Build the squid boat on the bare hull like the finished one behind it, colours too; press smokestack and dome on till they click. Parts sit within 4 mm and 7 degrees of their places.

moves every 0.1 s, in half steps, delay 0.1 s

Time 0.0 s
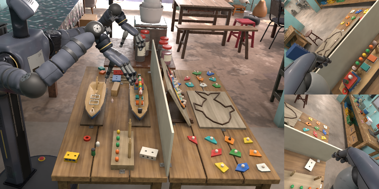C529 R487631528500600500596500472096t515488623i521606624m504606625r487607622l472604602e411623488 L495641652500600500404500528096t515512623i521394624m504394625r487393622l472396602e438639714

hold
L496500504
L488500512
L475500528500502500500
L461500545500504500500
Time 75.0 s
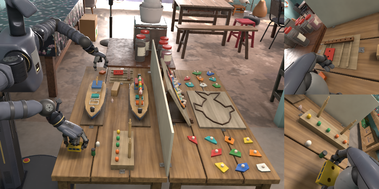C529 R441706512500600500600500497052t515514624i524581625m507581625r491541558l479540553e351641468 L445701709501600499428500431060t515491624i523416625m506416626r490460566l478461559e364640743

R535484575500472500500 L498532598500462500500
R523488562500478500500 L498532594502464500500
R517490556500482500500i499488499r500501499l500501499 L497532576502472500500
R517490554500482498500 L499534554500480500500
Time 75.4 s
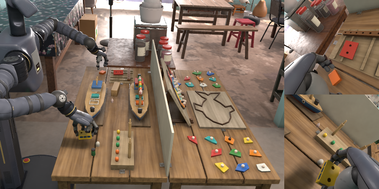C529 R449702528499600500598501519053t515514624i524581625m507581625r490542557l478541552e369640466 L445708731500600499449500414060t515491624i523416625m506416626r490460566l478461559e360641743

R515490556500482498500 L501532530500488500500
R511490560502482500500 L500524510
R511490562502482500500 L498512500
R509490562500482500500 L500504498
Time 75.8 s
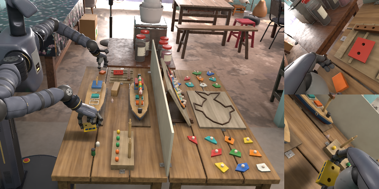C529 R452700541500600500595500532053t515514624i524581625m507581625r490542556l478542551e382639468 L445714739500600499458499409060t515491624i523416625m506416626r490460566l478461559e361642743

R505490562500482500500e564490515
R501488562500482500500e562486519 L500500500
R499488564500482500500e560488523
R497490564502482500500t503525496r500501500e560490525 Le500502502
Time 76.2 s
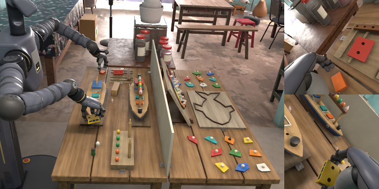C529 R453697556500600500589500546053t515514624i524581625m507581625r490542556l478542551e400636473 L445715739500600500458500409060t515491624i523416625m506416626r490460566l478461559e362641743

R495490560502482500500
R491488558500482500500
R487490560500482500500
R487490560500482500500
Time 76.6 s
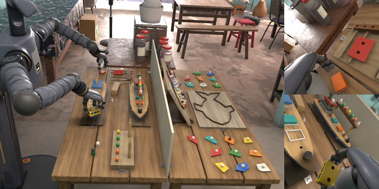C529 R451695570500600500581500558052t516514625i524581625m507581625r490543556l478542551e412634479 L445715738500600500458500409060t515491624i523416625m506416626r490460566l478461559e362641743

R485490556500482500500
R483490552502482500500e541486531
R481488552502482500500
R479488554500480500500
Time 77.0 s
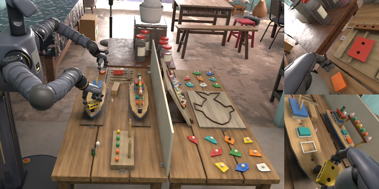C529 R448694581500600500574500568052t516514625i524581625m507581625r490543556l478542551e420632485 L445715739500600500458500409060t515491624i523416625m506416626r490460566l478461559e362641743

R477486570500474500500
R478480586502468500500
R486478598500464500500e564474583
R500478602500464500500e560470591
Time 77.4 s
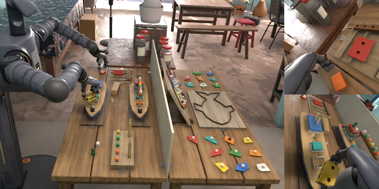C529 R444690596500600500559500581052t516514625i524581625m507581625r490543556l478542551e432630496 L444715738500600500458500409060t515491624i523416625m506416626r490460566l478461559e362641743

R508480604500464500500
R510478604502464500500
R508478604502464500500
R508480602502464500500
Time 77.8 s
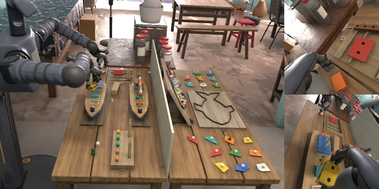C529 R444686619500600500534500594052t516514625i524581625m507581625r490543556l478542551e444624517 L445715739500600500458500409060t515491624i523416625m506416626r490460566l478461559e362641743

R508480602502464500500
R508482598502466500500e520506594
R506492580502472498500e512506580
R505504560502478498500
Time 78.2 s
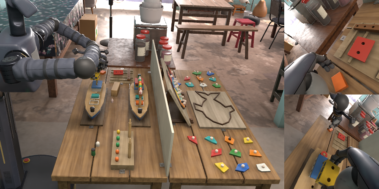C529 R446681642499600500507500600052t516514625i524581625m507581625r490543556l478542551e450625538 L445715739500600500458500409060t515491624i523416625m506416626r490460566l478461559e362641743

R503514532
R500520508
R500514498500500500500
R500504498
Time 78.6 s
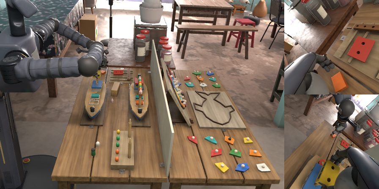C529 R446684650500600500498500600052t516514625i524581625m507581625r490543556l478542551e451628547 L445715739500600500458500409060t515491624i523416625m506416626r490460566l478461559e361642743

Rt501524495m499489498
hold
hold
R500504498
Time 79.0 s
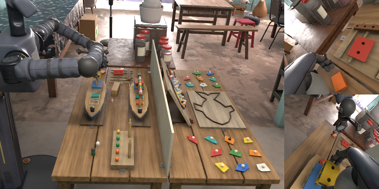C529 R447685651500600500497500600052t515514624i524581625m506581625r490543556l478542551e451628547 L445715739500600500458500409060t515491624i523416625m506416626r490460566l478461559e361642743

R500508498498498502500
R500510500
R502510500
R500510500
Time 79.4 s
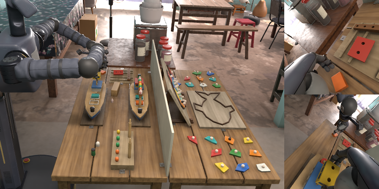C529 R447686650499600499496501600052t515514624i524581625m506582625r490543556l478542551e451630547 L445715739500600500458500409060t515491624i523416625m506416626r490460566l478461559e361642743

R500510500
R500510498
R500508498
R500506500
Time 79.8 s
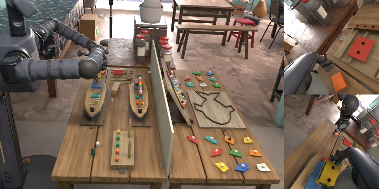C529 R447688650499600499496501600052t515514624i524581625m506582625r490543556l478542551e451631548 L444715738500600500458500409060t515491624i523416625m506416626r490460566l478461559e361642743

R500502500
hold
hold
R500508500
R500518500
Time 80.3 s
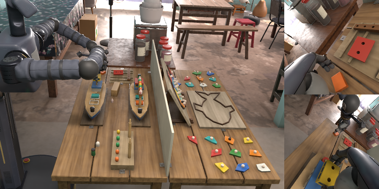C529 R447689650499600499496501600052t515514624i524582625m506582625r490543556l478542551e451631548 L445715739500600500458500409060t515491624i523416625m506416626r490460566l478461559e361642743

R500528498
R498532498
R498528498
R500516500
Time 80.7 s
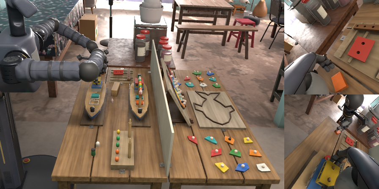C529 R447695650499600499497501600052t515514624i524582625m506582625r490543556l478542551e451634548 L445715739500600500458500409060t515491624i523416625m506416626r490460566l478461559e361642743

R500508500
hold
Rt500524496m500488498
hold
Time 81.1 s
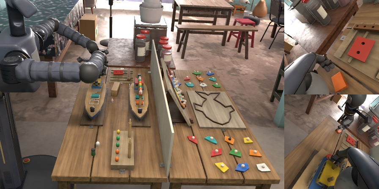C529 R447697650499600499497501600052t515514624i524581625m506582625r490543556l478542551e451636548 L445715739500600500458500409060t515491624i523416625m506416626r490460566l478461559e361642743

Rt500518497i499490499m500491498 Lt500496500i500504500m500504500
R500498500t501506500i500497500m500497500 L500504500t500494500i500503500m500503499
Rt501499500i500501500m500501500 L500510500t500497500i500503500m500503500
R500498500t501498500i500502500m500502500 L502520500t500494499i500504500m500503499
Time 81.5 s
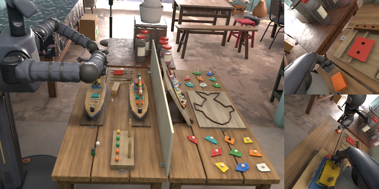C529 R447697650499600499497501600054t515513625i524582626m506582625r490543556l478542551e451636548 L444716739500600500458500409053t515487624i523419625m506419625r490460566l478461559e362642743

Rt500498500i500504500m500503500 L502524500t500487499i500507500m500507499r500500497l501500497
R500490498t500497500i500504500m500504500 L500520500t500496500i500505500m500505500r500500501l501500500
R500478498t500494500i500505500m500505500r500498503l501498502e500482498 L498514500t500498501i500504501m500504501r500500501
R500458500i500502500m500503500r500497504l501497503e498468500 Lt500501500i500501500m500499500
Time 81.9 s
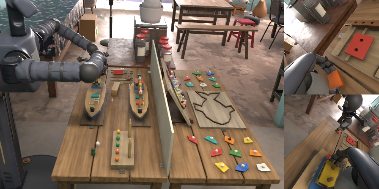C529 R447696650499600499497501600060t515510625i524586626m506585625r490543556l478542551e451635548 L445720739500600500458500409040t515479624i523424625m506424624r490460564l479461558e363643743

R502442496500502500500t500497500r500498507l500498505e498466494 L500502500t501490498i500504499m500503499r500499499l500500499e504502500
R508440474500508500500e495468470 Lt501482496i499508498m500507498r500500497l500500497
R519450446500514500500r500500504l500500503e493468444 Lt501479495i499511498m500510498
R528472419500520500500r500500502e489480424 Lr500500497l501500497
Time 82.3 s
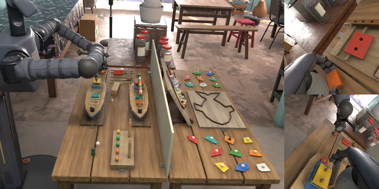C529 R448684646499600499501501600067t515506625i524588626m506588625r490540563l478539556e450627541 L445721739500600499458500409038t515478624i523425625m507425625r490460564l479460557e364642743

R534486405500524500500r500500502l501500502e482488408 Lt502479495i499512498m499511497r500500497
R536494401500526500500e474488404 Lr500500497l500500498
R536494401500526500500l500500502 Lr500500497l500500498
R536494401498524500500 L498490500
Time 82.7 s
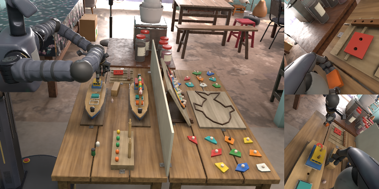C529 R456681626499600500519500598067t515505625i524588626m506588625r490540565l479539558e445624520 L445721739500600500458500409037t515478624i523426625m506426625r491460561l479460554e363643743

R536494401498524500500l500500501 L500476500r500499497l500499498
R536494401498526500500e456498421 L500454500
R536494401500526500500e453498427 L500436496
R536494401500526500500e449504427 L500428484500502500500r499499499l500499499
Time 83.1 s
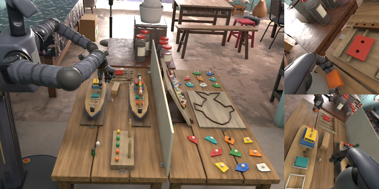C529 R463679607499600500536501593067t515505625i524588626m506588625r490540566l478539559e438625506 L445715739500600500458500409037t515478624i523426625m506426625r491459558l479460552e362641743

R534494401498524500500e449508435 L501428468500506500500
R536494401498524500500e447504441 L501442440502514502500
R536494401500526500500 L502460414500522502500r500499499
R536492401500526500500 L502472400500526500500
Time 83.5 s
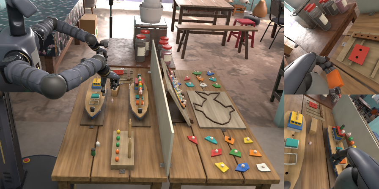C529 R471678585499600500553501585067t515505625i524588626m506588625r490540566l478539560e426626491 L445701731500600500453500411037t515478624i523426625m506426625r490459557l478459551e360639743

R538492401498526500500 L502476398500526500500
R536494401498526500500 L502476398500524500500
R536494401500526500500 L502476398498524500500
R536494401500526498500e457504473 L502476398498526500500e562494489
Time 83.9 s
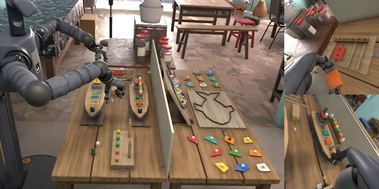C529 R480676560499600500571501571067t515505625i524588626m506588625r490540566l478539560e412629479 L445694706500600500436501424037t515478624i523426625m506426625r490458556l478459551e372640742

R536494401498526498500e466500481 L502474398500526500500
R536494403498524500500 L502474398500524500500
R536494403500524500500 L502476398500524502500
R536494401500526500500 L502478398500526502500
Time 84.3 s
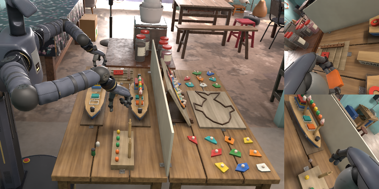C529 R487675541499600500582501558067t515505625i524588626m506588625r490540566l478539560e406630476 L446689686501600500424501435037t515478624i523426625m506426625r490458556l478459551e384639739

R536494401500526500500 L504476398498526500500
R536494403498526500500 L502476398498524500500e585486450
R534496407498524498500 L502474398500524500500e583480440
R528500419500522498500 L502476398500524500500e581480436
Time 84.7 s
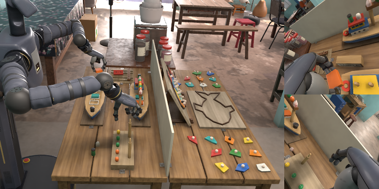C529 R495674519499600500591501540067t515505625i524588626m506588625r490540566l478539560e402631474 L446684664500600500413500451037t515478624i523426625m506426625r490458556l478459551e403638729

R523506436500518500500 L502476398500526500500e573462431
R513512464498510500500 L502476400500526500500e565458427
R506518488 L502474400498524500500e559468421
L502474398498524500500e551454421
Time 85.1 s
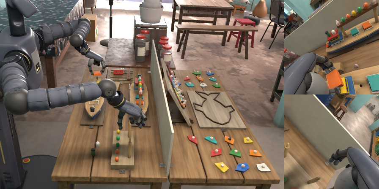C529 R500675505499600500596500528067t515505625i524588626m506588625r490540566l478539560e402632474 L447679641500600501405501469037t515478624i523426625m506426625r490458556l478459551e420630714

L500476400498526500500e540452419
R498500500 L500484400500526500500
L500496406500526500500
L501528428498518500500
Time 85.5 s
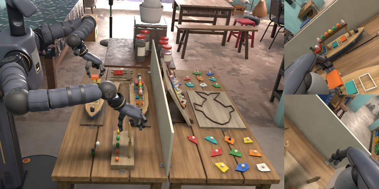C529 R500677505500600500596500528067t515505625i524588626m506588625r490540566l478539560e402632474 L447674616500600501400500490037t515478624i523426625m506426625r490458556l478459551e432622692

L501560454498510500500
L502580480
L502584496e508544494
L500578502e504538498
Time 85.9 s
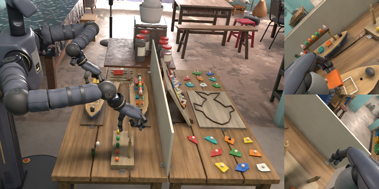C529 R500677505500600500596500528067t515505625i524588626m506588625r490540566l478539560e402632474 L448685607500600501400500497037t515478624i523426625m506426625r490458556l478459551e435629686

L498568502
L498550500
L500530500
L500514500
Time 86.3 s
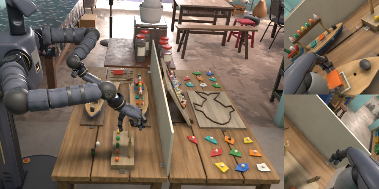C529 R500677505500600500596500528067t515505625i524588626m506588625r490540566l478539560e402632474 L448700607500600500400500497037t515478624i523426625m506426625r490458556l478459551e436637685

hold
hold
L500500502494500504500
L500500502488500508500
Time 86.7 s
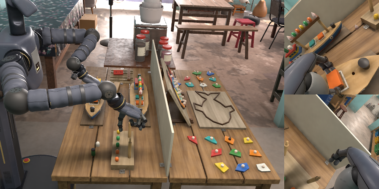C529 R500677505500600500596500528067t515505625i524588626m506588625r490540566l478539560e402632474 L448702607500600500400500497037t515478624i523426625m506426625r490458556l478459551e436639685

L498502504484500512500
L498504504482500514500
L500508502486500510500
L500510502
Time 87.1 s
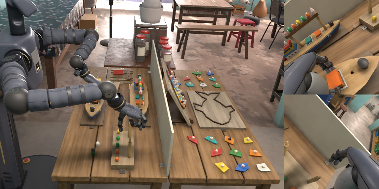C529 R500677505500600500596500528067t515505625i524588626m506588625r490540566l478539560e402632474 L447702607492599489400491498037t515478624i523426625m506426625r490458556l478459551e433641692

L502508502
L504504504
L504502504502500498500
L502502504506498496500
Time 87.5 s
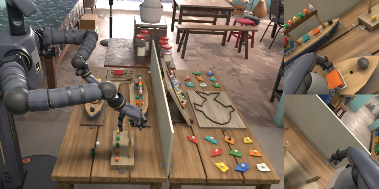C529 R500677505500600500596500528067t515505625i524588626m506588625r490540566l478539560e402632474 L448704607490599487401490498037t515478624i523426625m506426625r490458556l478459551e432643694

L498502498512498490500
L496506496518500484500t501478494r500499499e517488456
L496506496516500486500
L496504496508500492500
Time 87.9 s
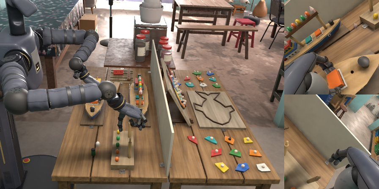C529 R500677505500600500596500528067t515505625i524588626m506588625r490540566l478539560e402632474 L448705607497600495400497497037t516478624i523426625m506426625r490458556l478459551e434642688

hold
hold
hold
hold
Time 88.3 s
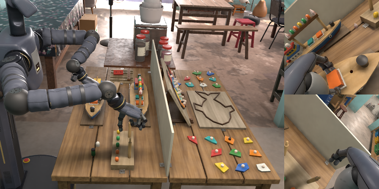C529 R500677505500600500596500528067t515505625i524588626m506588625r490540566l478539560e402632474 L447705607501600498400501497037t515478624i523426625m506426625r490457556l478459551e435641685

hold
Rt500498500i499503500m500495499
Rt500493500i496509500m499478490
Rt500487499i494514499m499463472
Rt500485498i493514498m500464460
Rm502480462
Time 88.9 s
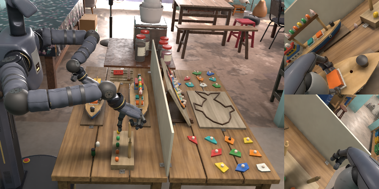C529 R500677505500600500596500528067t515499624i520597626m504564613r490540566l478539560e402632474 L447705607501600498400501497037t515478624i523426625m506426625r490457556l478459551e435641685

hold
Rt500498500
Rm500500497
hold
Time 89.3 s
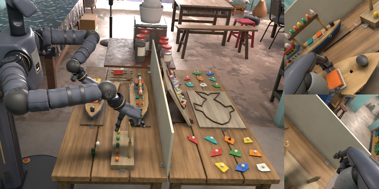C529 R500677505500600500596500528072t515488623i515606624m506544575r490540566l478539560e402632474 L447705607501600498400501497037t515478624i523426625m506426625r490457556l478459551e435641685

Rt500509501i500496501 Lt501483496i499508499m500507498
R500502500t500512502i500488502 L498500500t500494499i500503500m500503500
R500504502t500513501i500488501 L498498500t500501500i500499500m500499500
R500506502t500512500i500487500 L500498500t500502500i500498500m500498500
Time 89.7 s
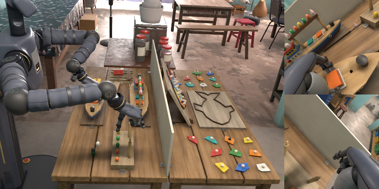C529 R500677505500600500596500528062t515495624i515600625m506544574r490540566l478539560e402632474 L447705607501600498400501497038t515478624i523426626m506426625r490457556l478459551e435641685

R500506500t500510500i500489500 L500498500t500503500i500497500m500497500
R500504500t500511500i500488500 L500490500t500504500i500496500m500496500
R500504500t500512500i500488500 L500478500t500506500m500496500r500502504l500501502
R500508500t500510500i500488500 L500458500m500498500l500502505
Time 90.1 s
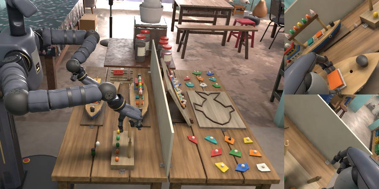C529 R501678505500600500596500528040t515509625i515584625m506544574r490540566l478539560e402633474 L447704607501600498400501497045t515481624i523422626m506422625r490457556l478459551e435641686

R500510500t500509500i500495500 L500438502502500500500r500502507l500501504
R500512500t500507500i500495500 L500422500e498448500
R498512502t500502500e498496500 L500416502r500500504l501500502e496446508
R498512500t500501500 L502414508r500500502e490448514
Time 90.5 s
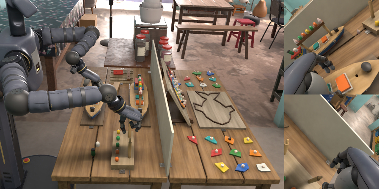C529 R501680505500600500596500528023t515521625i515574625m506544574r490540566l478539560e402633474 L447691607501600499400501497051t515486624i523420626m506420625r490460563l478460556e435633686

R500510502t501509498i501490498m500500498r500500499l500500499 L504420522t500504500i500496500m500496500r500500502l500500502
R500510500t500505499i500496499m500499500r499500500l501500500 L509446552502500500500t500513500i500487500m500488500r500500502l500500502
R500504502t500499500i499501500m500500501r500500501 L516472580504498500500t500515500i500485500m500485500
R500504502m500500501r500500501 L520500596506498502500
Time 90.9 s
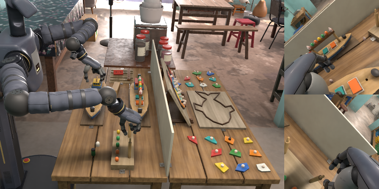C529 R501683505500600500596500528012t515527624i516566624m506544573r490540565l479539559e402633474 L448675613501600500400501497061t515491624i523415626m506415625r490460565l478460558e431624693

R500504502 L520516600506500502500l500501501e448510591
R500506500t500499500 L520524600506498500500m500499500e442512589
R500506500 L520524600506498500500
L520526600506498500500
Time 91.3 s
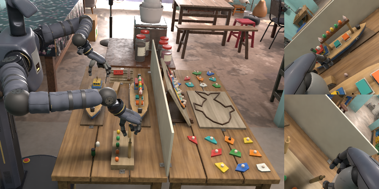C529 R501684505500600500596500528019t515523624i515570625m506544574r490540566l479539559e402633474 L453677634501600504400501496082t515502624i523405626m506405625r490460566l478461559e420626713

L520526600506498500500
L520524602506500500500
L520524602506500500500e423512555
L520524600506498500500
